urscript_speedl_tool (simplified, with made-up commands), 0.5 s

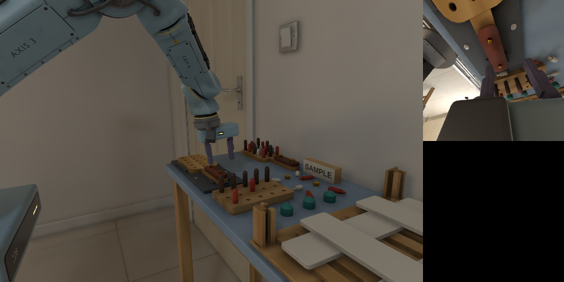R -6 210 683, 10 99 3, 95 -10 29, 48. Base. Camera 278, -1 23 97, 100 4 0

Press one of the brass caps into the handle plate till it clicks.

speedl(in_tool([-0.035, 0.036, 0.003, -0.19, -0.12, 0.69]), a=5)
rq_move(85)
set_base([0.000, 0.000, 0.000])
